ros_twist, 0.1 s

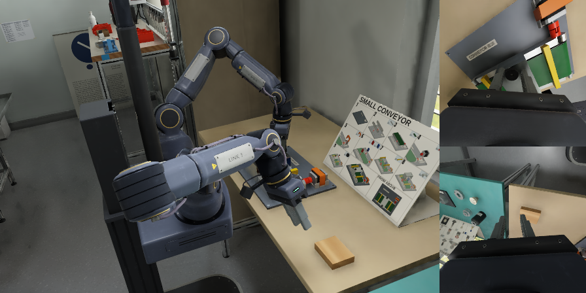R 257 -412 186, 28 -32 -91, -12 93 -36, 32. L 449 53 109, -1 0 -100, -55 -84 0, 36. Base. Camera -95 -1020 789, 24 85 -47, 94 -32 -11

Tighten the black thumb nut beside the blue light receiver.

right_twist: {linear: {x: 0.000, y: 0.000, z: 0.000}, angular: {x: 0.00, y: 0.00, z: 0.00}}
right_gripper: {position: 0.032}
left_twist: {linear: {x: 0.003, y: 0.002, z: -0.007}, angular: {x: 0.01, y: 0.02, z: 2.03}}
left_gripper: {position: 0.036}
cmd_vel: {linear: {x: 0.000, y: 0.000}, angular: {z: 0.00}}
